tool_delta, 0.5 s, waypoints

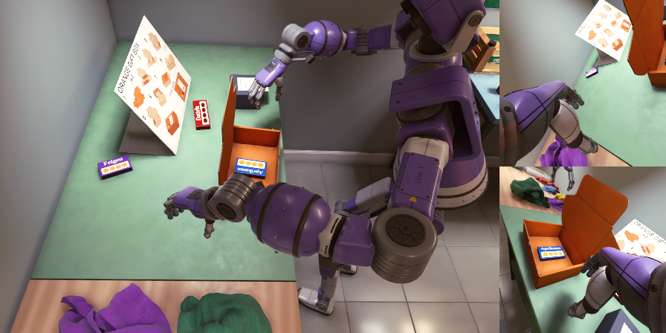R 110 834 984, 2 100 -10, -82 -4 -56, 69, tips 15 5 125, 21 89 126, 4 88 125, -13 89 122. L -87 764 466, -13 99 -8, 77 5 -63, 76, tips 15 -1 124, 21 -92 125, 4 -93 125, -12 -93 122. Base. Camera 1773, 5 77 64, 100 -6 0

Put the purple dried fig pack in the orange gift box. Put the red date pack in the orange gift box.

R500500500500500500500t500500500i500500500m500499500r500500500 L500500500500500500500t500499500i500500500m500501500r500500500 B582533340
